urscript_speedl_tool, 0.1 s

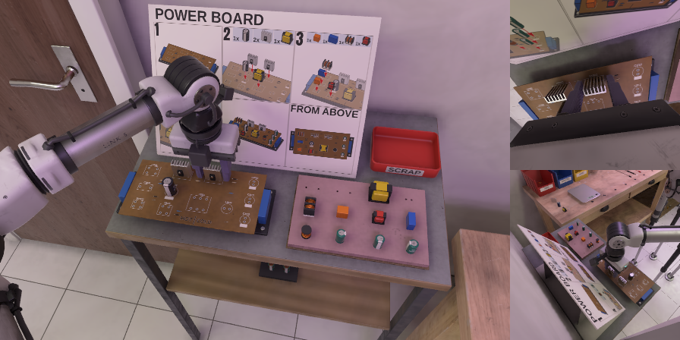R -117 623 458, 0 100 1, 98 0 -20, 42. Camera 675, -5 80 59, 100 6 0

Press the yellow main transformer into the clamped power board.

speedl(in_tool([0.001, 0.001, -0.062, 0.00, 0.00, 0.00]), a=5)
rq_move(157)
